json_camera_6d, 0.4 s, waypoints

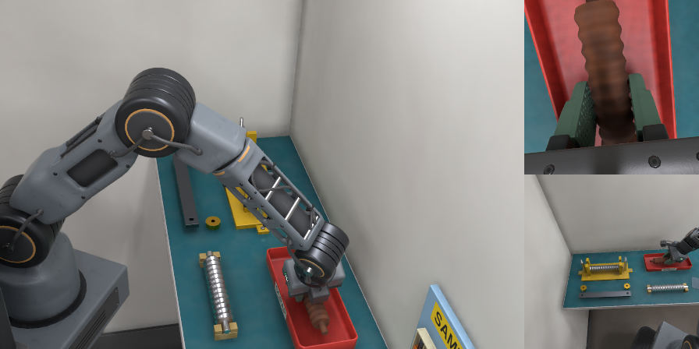R 85 208 1162, -4 48 88, 97 -18 15, 32. Camera 898, 6 -80 -60
{"arm": {"position": [0.085, 0.208, 1.162], "rotation": [-0.232, -0.860, 0.455, 0.972, -0.185, 0.146], "gripper": 0.032}}

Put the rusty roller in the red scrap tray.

{"arm": {"position": [0.084, 0.217, 1.168], "rotation": [-0.232, -0.860, 0.455, 0.972, -0.186, 0.145], "gripper": 0.015}}
